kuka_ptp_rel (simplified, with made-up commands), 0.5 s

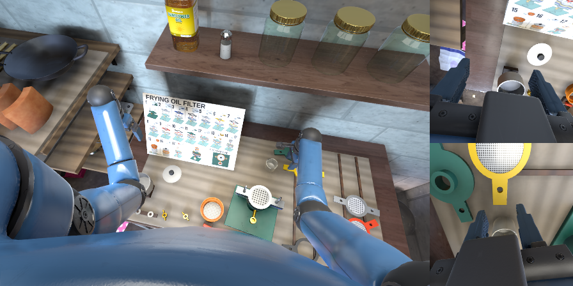R joints 5 20 64 0 -84 75, 546 -258 865, 0 1 -100, -98 -17 0, 46. L joints 31 16 99 0 -115 -31, 457 445 1030, 0 0 -100, 0 -100 0, 94. Torso joints 825. Base. Camera 95 13 1734, 48 10 -87, 19 -98 0

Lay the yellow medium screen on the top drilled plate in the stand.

R: PTP_REL {A1 -0.25, A2 1.42, A3 -4.52, A4 -0.44, A5 3.06, A6 10.42}
